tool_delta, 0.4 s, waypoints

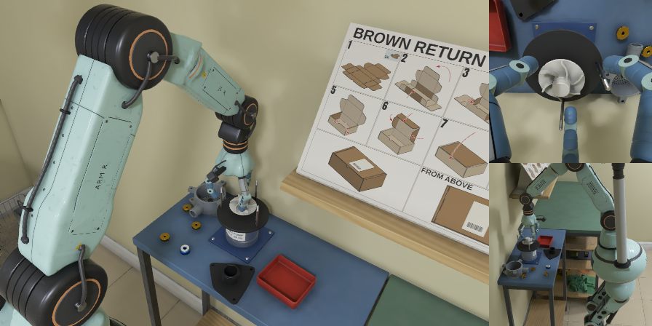R -3 662 757, 0 100 0, -44 0 90, 82, tips 0 -48 146, 42 24 146, -43 25 146. Base. Camera 834, 2 59 80, 100 -4 0

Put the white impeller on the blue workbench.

R478500484500500445470t500514490i488493490m512493490 B500500500
